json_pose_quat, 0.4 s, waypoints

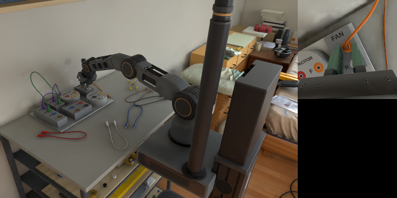R 794 -95 73, 54 -17 -82, -30 -95 0, 19. Base. Camera -283 806 772, 48 -72 -50, -82 -58 4
{"arm": {"position": [0.794, -0.095, 0.073], "rotation": [0.045, 0.944, -0.144, 0.293], "gripper": 0.019}, "base": [0.000, 0.000, 0.000]}

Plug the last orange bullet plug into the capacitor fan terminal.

{"arm": {"position": [0.791, -0.095, 0.085], "rotation": [0.044, 0.945, -0.145, 0.291], "gripper": 0.026}, "base": [0.000, 0.000, -0.001]}
